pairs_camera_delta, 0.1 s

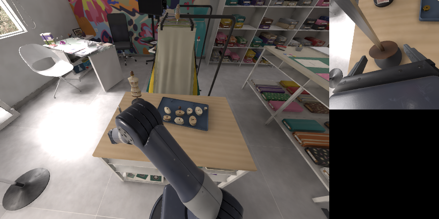R -261 133 802, -10 2 99, 99 -11 11, 108. Base. Head 6 45. Camera 1534, 0 -70 -71

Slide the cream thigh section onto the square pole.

position x=+17 y=+10 z=-39 rotation rx=-0.3 ry=+0.2 rz=-1.0 | base forward=+0 left=+0 turn_left=+0.0
